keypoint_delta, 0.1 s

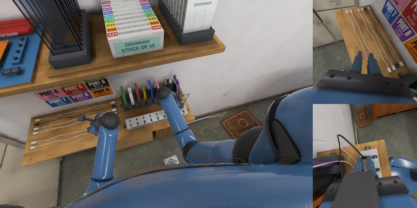R 158 768 452, 54 83 16, 28 1 -96, 15. L -337 672 268, -67 72 17, 25 0 97, 20. Base. Camera 839, 0 86 52, 100 0 0

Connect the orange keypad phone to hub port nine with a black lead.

R500507499504501486496500515 B500500500
